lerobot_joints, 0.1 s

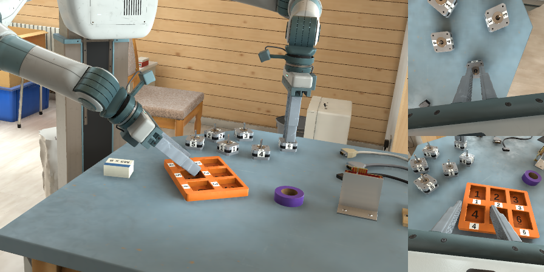R joints 71 35 -86 70 -59 46 -63, 755 -100 21, 17 74 -65, 97 -23 0, 69. L joints 84 28 -94 70 88 -82 103, 734 205 37, 0 -1 -100, -86 50 0, 17. Torso joints 650. Camera 1666 -652 455, -79 51 -33, 52 85 6
{"right_j1.pos": 70.9, "right_j2.pos": 34.9, "right_j3.pos": -85.7, "right_j4.pos": 70.1, "right_j5.pos": -58.6, "right_j6.pos": 45.9, "right_j7.pos": -63.2, "right_grip.pos": 54, "left_j1.pos": 84.4, "left_j2.pos": 27.6, "left_j3.pos": -93.5, "left_j4.pos": 70.0, "left_j5.pos": 87.5, "left_j6.pos": -82.2, "left_j7.pos": 102.6, "left_grip.pos": 13, "t1.pos": 649.9}

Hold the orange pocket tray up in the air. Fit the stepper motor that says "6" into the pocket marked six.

{"right_j1.pos": 70.8, "right_j2.pos": 35.1, "right_j3.pos": -85.7, "right_j4.pos": 70.4, "right_j5.pos": -58.8, "right_j6.pos": 45.6, "right_j7.pos": -63.4, "right_grip.pos": 45, "left_j1.pos": 84.4, "left_j2.pos": 27.5, "left_j3.pos": -93.5, "left_j4.pos": 70.0, "left_j5.pos": 87.6, "left_j6.pos": -82.3, "left_j7.pos": 102.6, "left_grip.pos": 0, "t1.pos": 649.9}
